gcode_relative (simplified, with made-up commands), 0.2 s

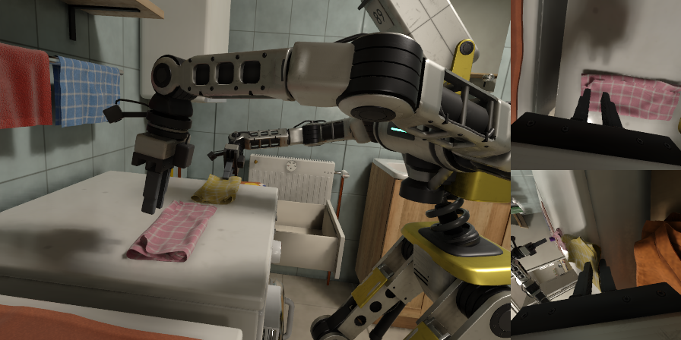R 494 -336 856, 15 86 -49, -8 -49 -87, 14. L 611 168 937, 18 -4 -98, -19 -98 0, 20. Base. Camera 488 687 1120, -8 -97 -22, -99 7 8

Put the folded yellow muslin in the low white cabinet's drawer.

T1 G91 G1 X0.0 Y0.4 Z1.9 A0.0 B0.0 C0.0 S9.9
